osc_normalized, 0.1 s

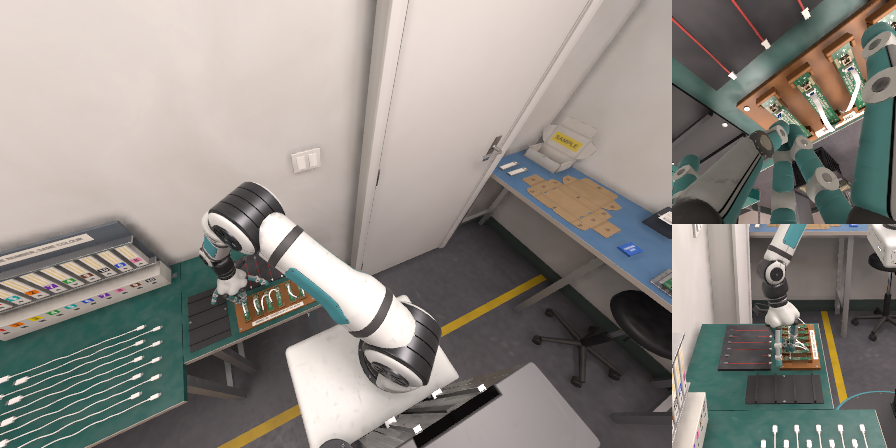R 466 345 864, -22 1 -98, -98 1 22, 0, tips 0 -4 149, 98 -32 140, 6 4 151, -5 5 151, -98 -32 141. Base. Camera 13 159 1731, 58 -26 -77, -40 -92 0

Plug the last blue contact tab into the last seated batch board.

[0.000, 0.000, 0.000, 0.000, 0.000, 0.000, 1.00, 0.000, 0.000, 0.000, 0.000, 0.000, 0.000, 0.000, 0.000, 0.000, 0.000, 0.000, 0.000, 0.000, 0.000, 0.000, 0.000, 0.000, 0.000]
